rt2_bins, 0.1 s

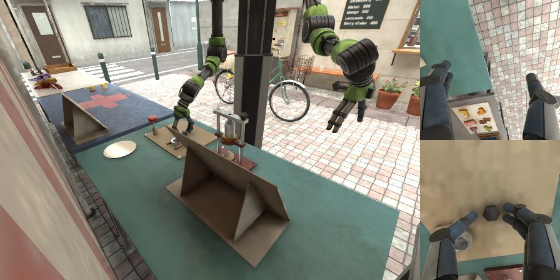R 438 -364 835, 0 0 -100, -73 69 0, 44, tips 0 -31 145, 12 30 146, -12 30 147. L 660 324 1032, 0 0 -100, -58 82 0, 126, tips 0 75 145, 12 -74 147, -12 -74 147. Base. Camera 1359 -35 1358, -84 -17 -52, -17 98 -4

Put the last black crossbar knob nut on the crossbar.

0 128 128 128 128 128 128 167 128 128 128 128 128 128 128 128 128 128 128 128 128 128 128 0 128 128 128 128 128 128 128 128 128 128 128 128
